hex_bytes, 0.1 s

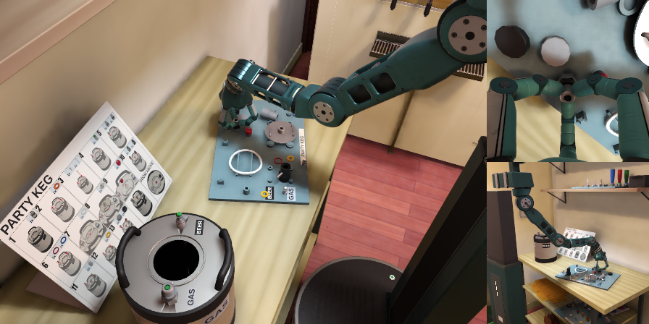R -19 871 967, 0 100 0, 29 0 -96, 13, tips 0 -16 136, 13 7 136, -13 7 136. Base. Camera 1705, 0 73 68, 100 0 0

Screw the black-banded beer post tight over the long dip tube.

800800800800800800FF7800800800800800800800800800800800800
